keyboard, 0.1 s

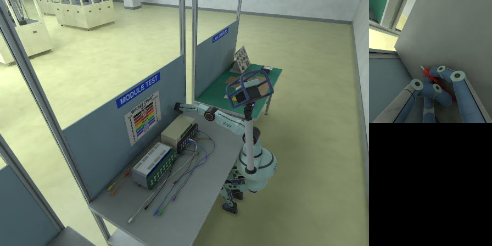R -19 1336 1865, 22 79 57, -28 61 -74, 18, tips 0 28 102, 11 0 143, -11 1 143. Base. Camera 1350, -1 61 79, 100 1 0

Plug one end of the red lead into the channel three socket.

> d2 r13 s1 x15
